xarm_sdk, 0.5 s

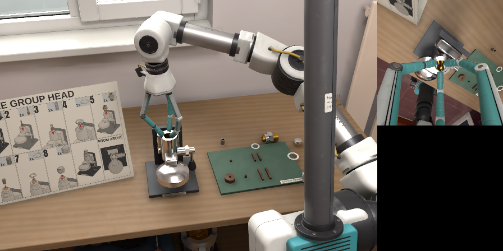R 571 183 184, -3 -7 -100, 0 -100 7, 20, tips 0 -15 199, 13 8 200, -16 9 200. Base. Camera -351 365 928, 76 -20 -61, -27 -96 -2
arm.set_servo_cartesian([570.8, 183.0, 184.4, 176.1, 1.6, -0.1])
arm.set_gripper_position(97)
arm.move_thumb(0.0, -15.3, 199.4)
arm.move_index(13.4, 8.1, 199.8)
arm.move_middle(-15.7, 9.2, 199.9)
base.move(0.0, 0.0, 0.0)

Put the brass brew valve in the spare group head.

arm.set_servo_cartesian([571.1, 182.5, 186.6, 176.1, 1.6, -0.1])
arm.set_gripper_position(137)
arm.move_thumb(0.0, -19.9, 200.0)
arm.move_index(17.3, 10.4, 199.8)
arm.move_middle(-18.4, 10.4, 199.8)
base.move(0.0, -0.2, 0.0)
